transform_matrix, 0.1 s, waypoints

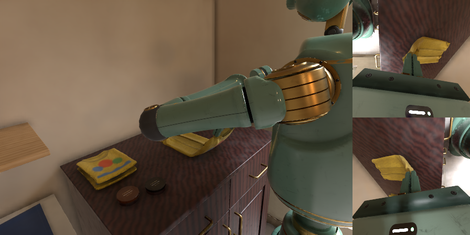R 339 -76 155, 40 8 -91, -92 4 -40, 3. L 342 70 154, 40 -9 -91, 92 3 40, 2. Base. Camera -67 662 487, 68 -64 -35, -70 -71 -6
right matrix: -0.007 -0.917 0.399 0.339 -0.996 0.041 0.076 -0.076 -0.086 -0.397 -0.914 0.155; gripper: 0.003
left matrix: 0.009 0.918 0.398 0.342 0.996 0.028 -0.087 0.070 -0.091 0.397 -0.913 0.154; gripper: 0.002
base: 0.000 0.000 0.000

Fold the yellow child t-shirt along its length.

right matrix: -0.004 -0.902 0.432 0.342 -0.996 0.041 0.076 -0.076 -0.086 -0.430 -0.899 0.176; gripper: 0.000
left matrix: 0.004 0.902 0.432 0.345 0.996 0.036 -0.084 0.070 -0.092 0.430 -0.898 0.176; gripper: 0.000
